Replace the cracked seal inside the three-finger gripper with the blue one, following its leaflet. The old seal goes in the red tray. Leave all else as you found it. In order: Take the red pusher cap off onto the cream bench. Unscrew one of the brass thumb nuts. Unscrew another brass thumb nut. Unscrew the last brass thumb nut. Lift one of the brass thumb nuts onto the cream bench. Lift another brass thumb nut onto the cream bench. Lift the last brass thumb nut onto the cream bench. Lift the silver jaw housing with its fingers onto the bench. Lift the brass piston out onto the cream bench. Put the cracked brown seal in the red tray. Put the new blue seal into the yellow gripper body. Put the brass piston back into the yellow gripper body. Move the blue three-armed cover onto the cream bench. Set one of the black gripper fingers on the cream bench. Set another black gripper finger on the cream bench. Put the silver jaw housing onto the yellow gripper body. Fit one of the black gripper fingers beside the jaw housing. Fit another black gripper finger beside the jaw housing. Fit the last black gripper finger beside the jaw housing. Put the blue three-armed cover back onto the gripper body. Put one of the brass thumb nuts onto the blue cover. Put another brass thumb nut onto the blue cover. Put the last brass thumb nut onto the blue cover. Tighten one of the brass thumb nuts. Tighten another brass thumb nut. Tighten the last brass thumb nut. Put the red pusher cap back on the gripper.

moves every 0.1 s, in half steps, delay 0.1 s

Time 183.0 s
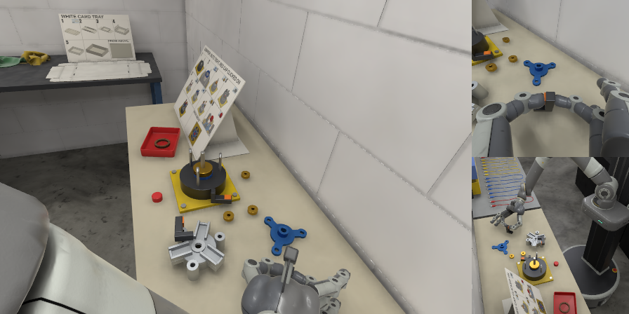C537 R533615316536552577592496460013t500479658i530595676m500516659r470594676e455496255

hold
R497506501
R498512499
R500512500
R500508500t500508497m500487494
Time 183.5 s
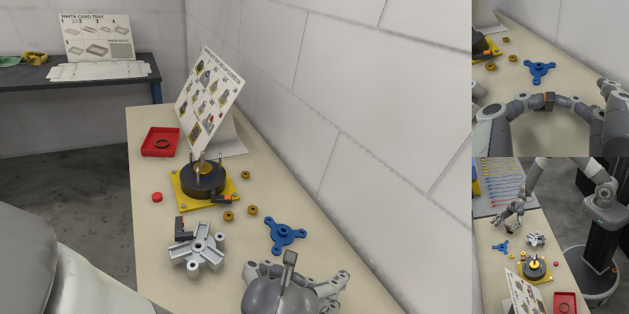C537 R532617315536552577592496460013t500479658i530595676m500516659r470594676e456497254

R500504500t500503499m500495498
R500502500t500499500m500501500
Rt500498500m500502500
Rt500497500m500503500
Rt500496500m500504500
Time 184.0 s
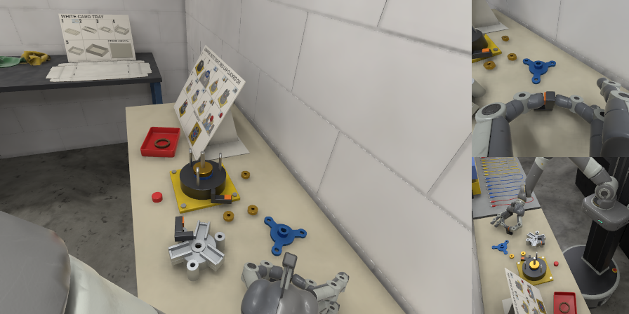C537 R532618316536552577592496460018t500477658i530595676m500518660r470594676e456498254

Rt500491500i500514492m500510500r500515493
Rt500494500i500517491m500508500r500520489
Ri500517490r500523485
Rt500499500i500515490r500516488
Ri500513490r500511491
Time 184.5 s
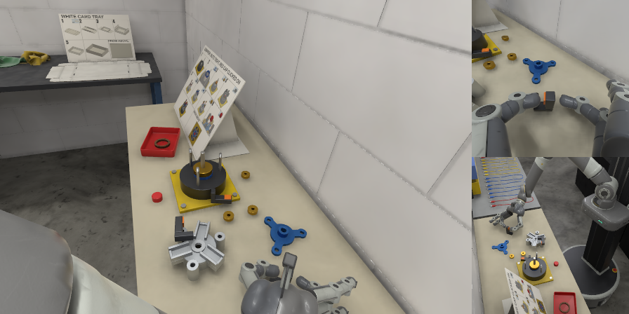C537 R532618316536552577592496460034t500470658i530612667m500527660r470615664e456498254

Ri500510492r500506495
hold
Rr500502498
Rr500501499
hold
Rt500501500
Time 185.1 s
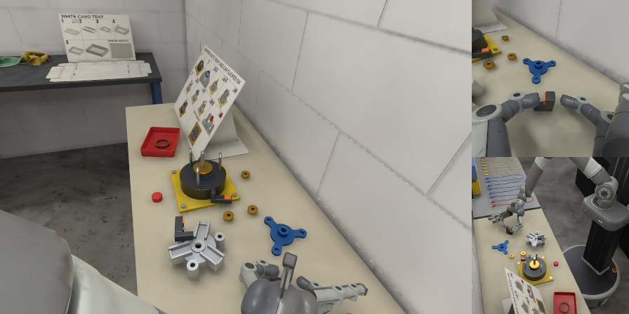C537 R532618316536552577592496460034t500470658i530624657m500527660r470624657e456498254

R498496499
R495476492499500502500
R489458488496500502500
R478454498487496501500
R468462513477492502500
R460472526466490505500
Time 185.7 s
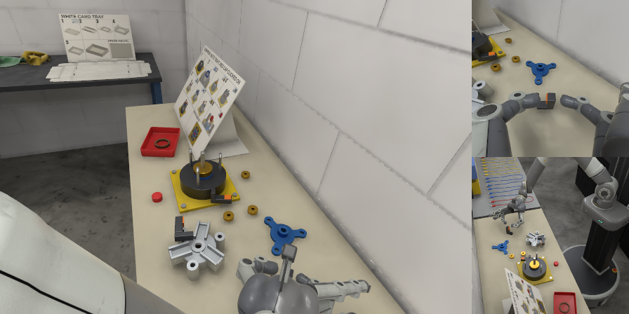C537 R528610314534558574592495462034t500471658i530624657m500527660r470624657e448487261

R451478535458490506500
R448482541454488506500
R448482541454488506500e439452582
R452484538455488507500e443464568
R454484535458488506500e449472562
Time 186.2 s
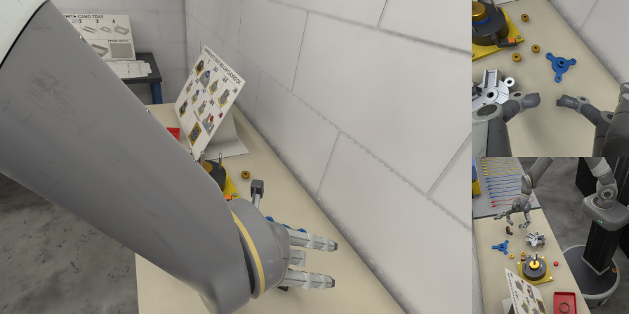C537 R515605324524584549596487475034t500471658i530624657m500527660r470624657e432472281

R456486536459490505500e456478562
R456488536461490506500e461484561
R456490536461490506500e466492557
R452496534458490506500e473498554
R450502534458488506500e483502553
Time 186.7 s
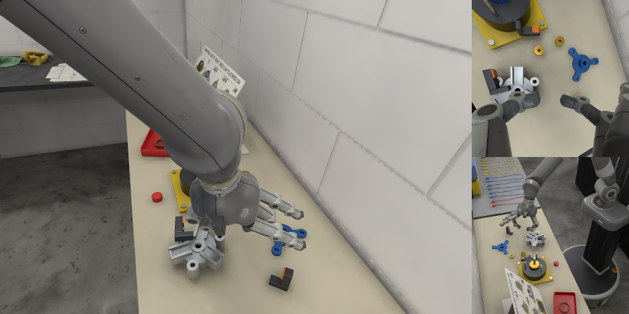C537 R502602332516597517598485490034t500471658i530624657m500527660r470624657e422468296

R446504537456488505500e486506560
R443506537455490504500
R440508538455490504500
R440510538455488507500
R441510536456488505500
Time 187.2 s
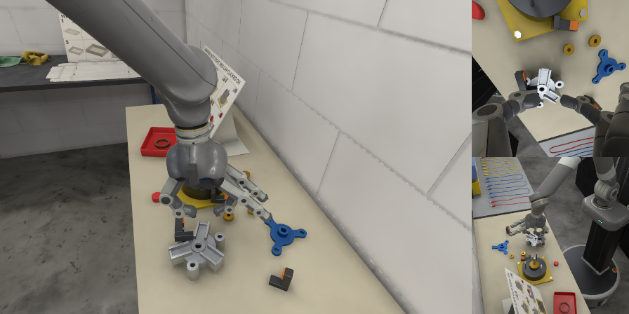C537 R486603341512597479599489505034t500471658i530624657m500527660r470624657e418472314

R444514536462490504500
R454522528472494503500
R469524518483496504500
R486516508
hold
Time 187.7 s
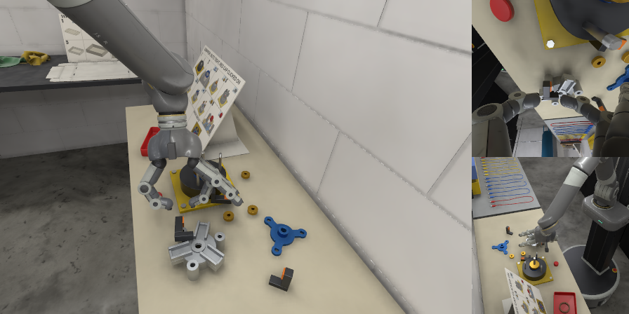C537 R474608348511589456599495514034t500471658i530624657m500527660r470624657e418478327

R500500500500500500500
hold
R500502500
R501514491
R502528485
R504534483
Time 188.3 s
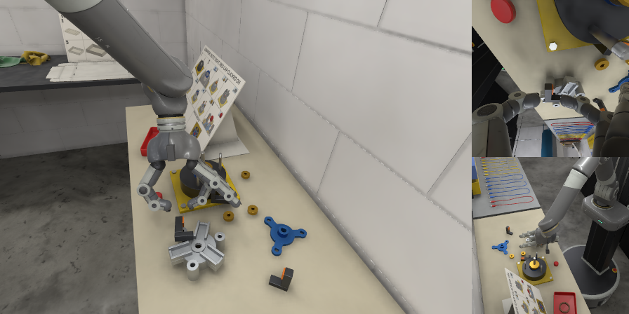C537 R474610347511589456599495514034t500471658i530624657m500527660r470624657e419479328

R504532483500502500500
R501522487
R501514491
R502508497
R501502498
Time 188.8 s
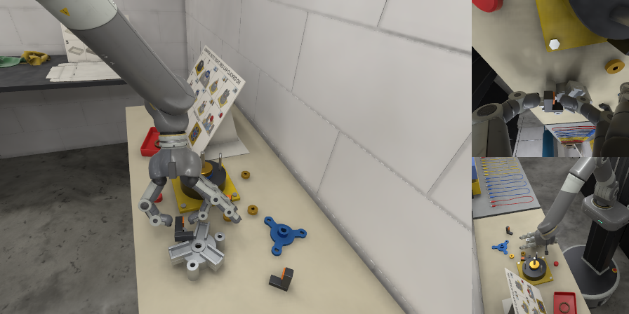C537 R475617344510589456599495513034t500471658i530624657m500527660r470624657e421481329

hold
Rt500505500m500495500
hold
Rm500495500
Rt500503500m500495500
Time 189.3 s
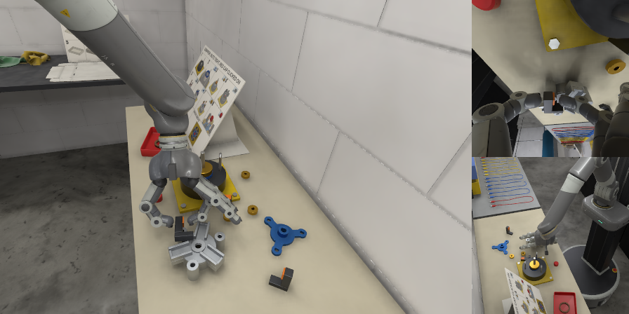C537 R475617344510589456599495513026t500474658i530624657m500523660r470624657e421481329

Rt500503500m500495500
Rt500503500m500495500
Rt500504500m500495500
Rt500501500m500495500
Rt500501499m500496498r500500501
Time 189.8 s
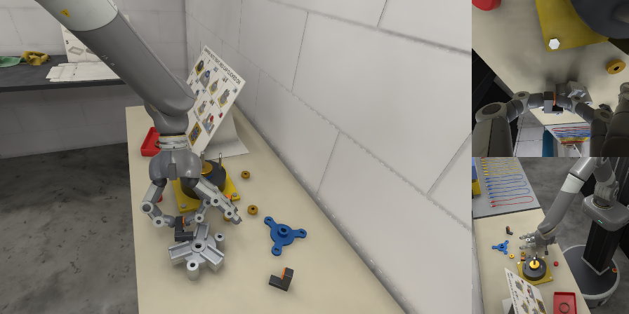C537 R475617344510589456599495513016t500478659i530624657m500517661r470624657e421481329

Rt500505496i500494505m500490494r500495504
Rt500509494i500493506m500485490r500493506
Rt500510495i500492506m500485491r500492506
Rt500510495i500492506m500484492r500492506
Ri500492506r500492506
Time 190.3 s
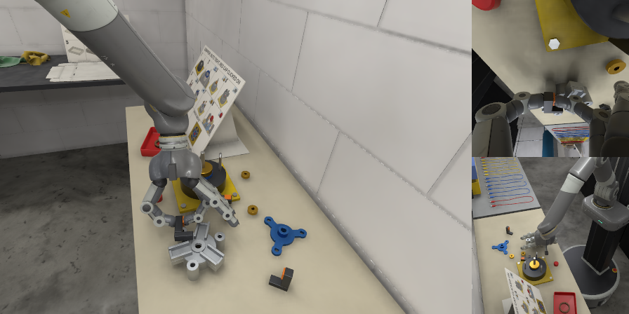C537 R475617343510589456599495513014t500479657i530615664m500515659r470616664e421481329

Ri500492505r500492505
Ri500492505r500492505
Ri500492505r500492505
Ri500492505r500492505
Ri500492505r500492505
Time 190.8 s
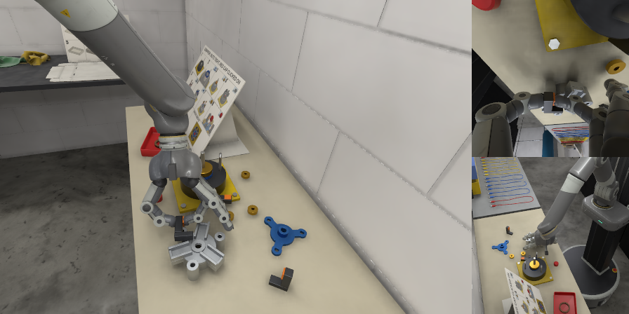C537 R475617343510589456599495513013t500479657i530603672m500515659r470604672e421481329

R500498500i500494503r500491504
R500488500
R502478497
R508468491506500499500i500498500r500499501
R515464484513502499500
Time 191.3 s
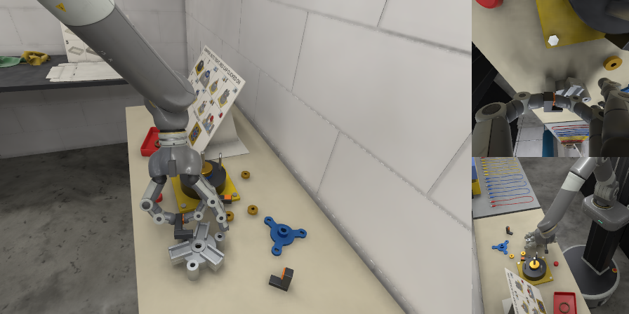C537 R476613343511590457599494513013t500479657i530596676m500515659r470595676e420478326

R525468471523506498500
R534478462530506498500
R537482457532506499500
R538484455532508499500
R538484458533508497500
